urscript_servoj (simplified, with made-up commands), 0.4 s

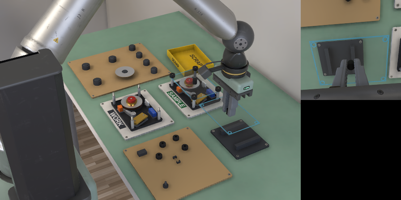R joints 73 42 -31 99 28 47 -27, -9 -531 895, 0 1 -100, 100 0 0, 13. Torso joints 528. Base. Camera -770 95 1657, 71 -36 -60, -46 -89 -2
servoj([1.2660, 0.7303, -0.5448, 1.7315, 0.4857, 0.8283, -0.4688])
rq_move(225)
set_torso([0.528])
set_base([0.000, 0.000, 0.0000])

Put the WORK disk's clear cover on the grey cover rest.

servoj([1.3495, 0.8226, -0.5169, 1.6338, 0.5097, 0.8268, -0.5140])
rq_move(237)
